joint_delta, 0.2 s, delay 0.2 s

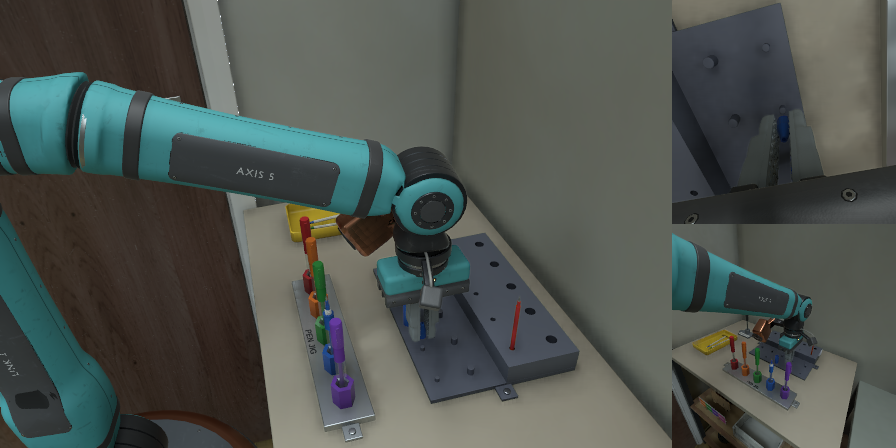R joints 7 -8 118 0 70 -96, 550 -57 50, 0 0 -100, -100 0 0, 11. Camera 363 -569 597, 13 82 -56, 97 -21 -8

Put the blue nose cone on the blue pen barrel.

R504463423500614480498
